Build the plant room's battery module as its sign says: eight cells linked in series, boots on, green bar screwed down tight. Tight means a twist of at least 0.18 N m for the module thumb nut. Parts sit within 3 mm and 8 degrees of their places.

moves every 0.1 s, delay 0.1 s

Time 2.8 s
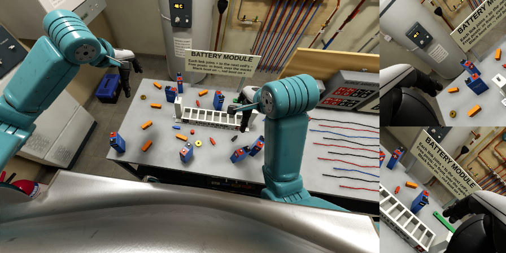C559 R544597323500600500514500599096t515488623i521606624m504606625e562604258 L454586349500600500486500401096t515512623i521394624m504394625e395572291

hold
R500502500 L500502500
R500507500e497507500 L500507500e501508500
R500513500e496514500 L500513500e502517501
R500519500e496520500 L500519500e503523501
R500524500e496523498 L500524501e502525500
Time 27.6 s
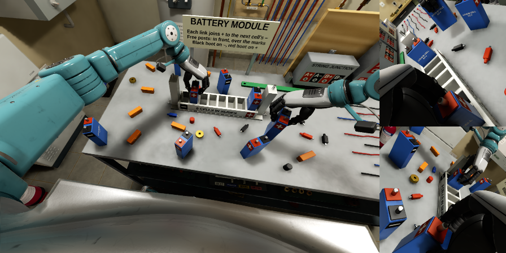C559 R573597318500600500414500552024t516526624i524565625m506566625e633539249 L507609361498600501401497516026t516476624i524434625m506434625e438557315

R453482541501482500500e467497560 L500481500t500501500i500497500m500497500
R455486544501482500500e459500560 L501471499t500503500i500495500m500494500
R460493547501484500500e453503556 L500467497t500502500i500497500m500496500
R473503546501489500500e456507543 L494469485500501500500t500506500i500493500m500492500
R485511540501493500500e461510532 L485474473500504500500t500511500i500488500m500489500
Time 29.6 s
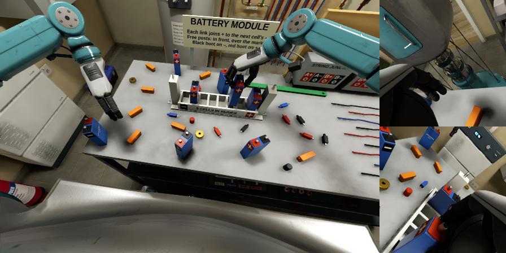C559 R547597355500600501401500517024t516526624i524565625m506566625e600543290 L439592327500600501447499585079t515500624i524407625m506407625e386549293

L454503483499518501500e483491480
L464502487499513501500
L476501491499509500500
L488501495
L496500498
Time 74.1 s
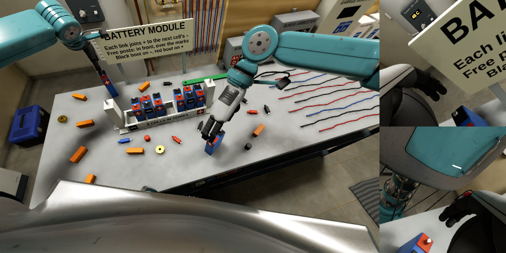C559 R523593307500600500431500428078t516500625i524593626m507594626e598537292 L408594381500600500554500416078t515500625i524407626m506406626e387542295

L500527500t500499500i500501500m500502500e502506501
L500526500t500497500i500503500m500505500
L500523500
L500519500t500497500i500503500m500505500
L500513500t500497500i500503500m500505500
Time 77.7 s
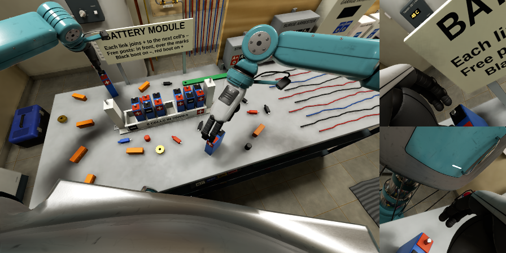C559 R523593307500600500431500428078t516500625i524593626m507594626e598537292 L408595381500600500554500416039t515480624i524427626m506425625e387542295

Lt500517500i500483500m500484500
hold
hold
hold
hold
hold
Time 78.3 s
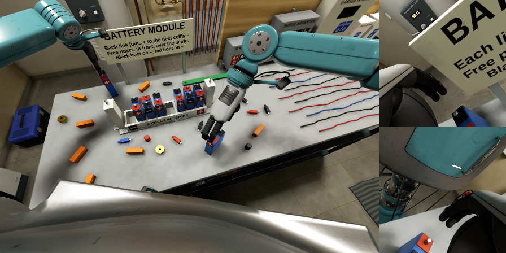C559 R523593307500600500431500428078t516500625i524593626m507594626e598537292 L408594381500600500554500416078t515500624i524407626m506407625e387541295

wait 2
L500508500
L500517500
L500524500500500501500
L500527500t500497500i500501500m500503500
L500526500t500495500i500503500m500505500
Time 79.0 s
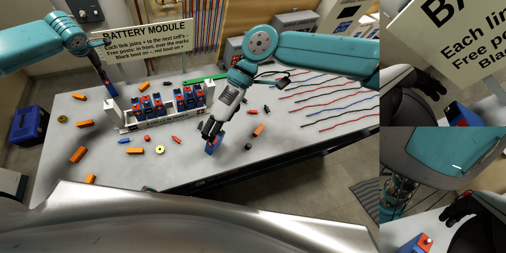C559 R523593307500600500431500428078t516500625i524593626m507594626e598537292 L408601381500600500554500416078t515500624i524407626m506407625e387544295

L499523500
L500518500t500495500i500503500m500505500
L500513501t500495500i500503500m500505500
L500508500t500495500i500503500m500505500
Lt500496500i500503500m500505500
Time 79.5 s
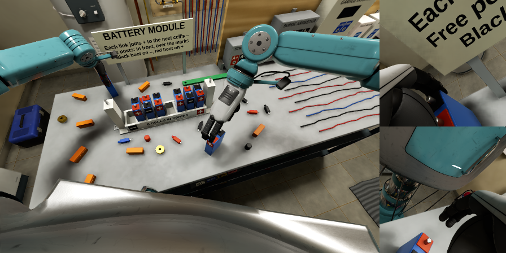C559 R523593307500600500431500428078t516500625i524593626m507594626e598537292 L408611381500600500554500416067t516494624i524411626m506413625e389548296

Lt500496500i500503500m500505500
Lt499500500i500503500m500501500
Li500503500
L500498500i500504500
L500493500
L500486500i500504500
L501477500t500491500i500503500m500504499
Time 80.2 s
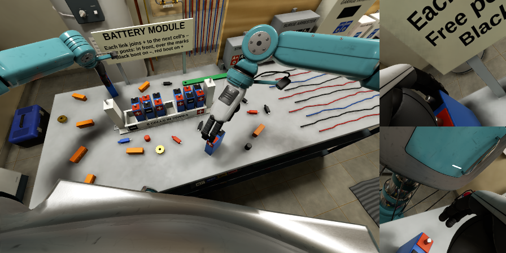C559 R523593307500600500431500428078t516500625i524593626m507594626e598537292 L408611381499600500554500416061t515492624i524416626m506416626e389548296

L501472500t501482498i499507499m500509498e496487498
L500475500t502474497i499510499m500512498e497488499
L500481500t502479497m500510498e498492499
Lt501482496i500511498m500511498e500497501
Lt500488497i500511498m500511498
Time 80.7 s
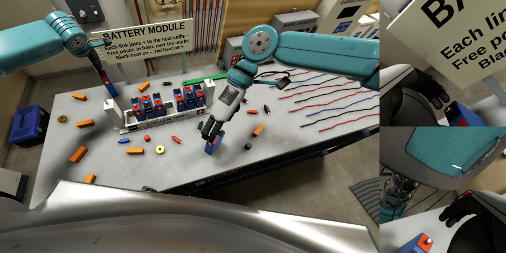C559 R523593307500600500431500428078t516500625i524593626m507594626e598537292 L408599381500600500554500416029t516471622i523426625m506427624e387543295

Lt498510503i501498501m500497502
Lt498509504i501500502m500499503
Lt499507504i501500502m500500503
L500500500t500499501m500504501
Lt500495500i500506500m500505500
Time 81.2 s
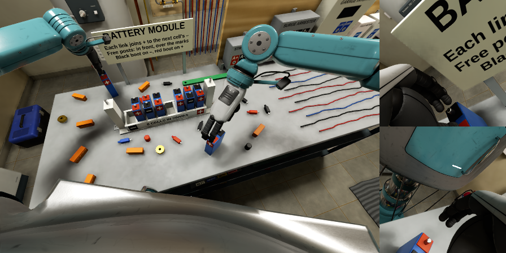C559 R523593307500600500431500428078t516500625i524593626m507594626e598537292 L408598381500600500554500416026t515472624i524431626m506431625e387543295

Lt500494500i500506500m500506500
Li500506500
Lt500496500i500506500m500506500
Lt500496500i500507500m500506500
Lt500496500i500507500m500506500
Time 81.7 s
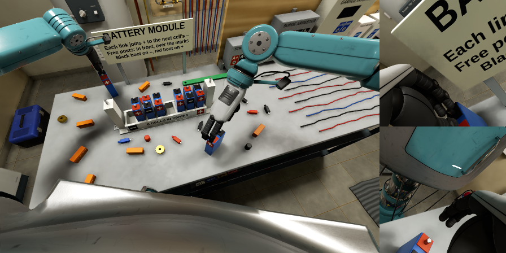C559 R523593307500600500431500428078t516500625i524593626m507594626e598537292 L408598381500600500554500416012t515466625i524438626m506439626e387543295

Lt500496500i500507500m500506500
Lt500495500i500506500m500506500
L500497500t500506500i500493500m500494500
L500493500t500513500i500486499m500486499
L500489500t500519500i500483500m500482499
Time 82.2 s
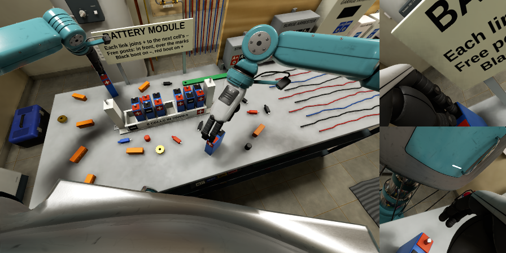C559 R523593307500600500431500428078t516500625i524593626m507594626e598537292 L408598381500600500554500416000t515460625i524447626m506447626e387543295

L500489500t500520500i499484500m500481500
L500492500t500519500i499481500m500481501
L500496500t500519499i500480499m500481500
Lt500517500i500480500m500483500
Li500488500
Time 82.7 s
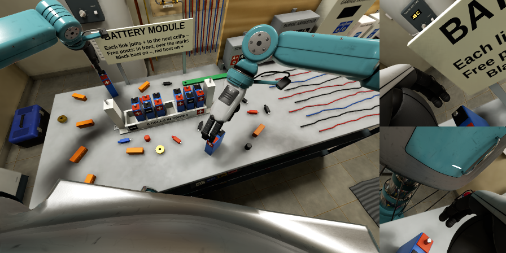C559 R523593307500600500431500428078t516500625i524593626m507594626e598537292 L408594381500600500554500416054t515488625i524419626m506418626e387542295

Li500494500
hold
hold
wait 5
L500508500500500499500
L500516500
